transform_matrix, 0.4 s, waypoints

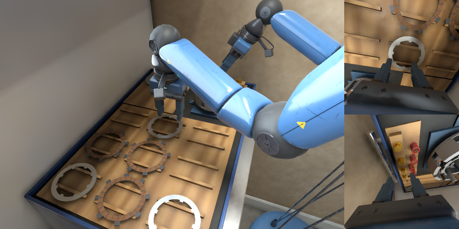R 518 -200 87, 48 13 -87, -25 97 0, 46. L 542 111 59, 2 -1 -100, 97 26 2, 53. Base. Camera 208 501 476, 49 -59 -64, -80 -60 -6
right matrix: -0.838 -0.251 0.484 0.518 -0.215 0.968 0.129 -0.200 -0.501 0.004 -0.865 0.087; gripper: 0.046
left matrix: -0.255 0.967 0.022 0.542 0.967 0.255 -0.012 0.111 -0.017 0.019 -1.000 0.059; gripper: 0.053
base: 0.000 0.000 0.000

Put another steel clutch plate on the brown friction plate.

right matrix: -0.839 -0.263 0.477 0.518 -0.227 0.965 0.133 -0.200 -0.495 0.003 -0.869 0.087
left matrix: -0.255 0.967 0.000 0.550 0.967 0.255 0.004 0.131 0.004 0.001 -1.000 0.045; gripper: 0.052
